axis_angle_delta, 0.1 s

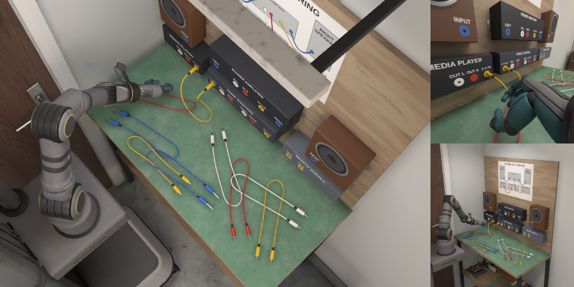R 533 146 97, 68 29 -68, 47 -88 9, 10, tips 15 24 90, 14 55 92, 5 36 62. Base. Camera 93 -588 1593, 26 28 -92, 74 -68 0

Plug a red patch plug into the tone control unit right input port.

position: -0.8 0.7 -0.6; rotation: 0.00 -0.07 1.00 11.0; gripper: 1.0; thumb: 0.0 0.0 0.1; index: 0.0 0.0 0.0; middle: 0.0 0.0 0.0
base: 0.0 0.0 0.0
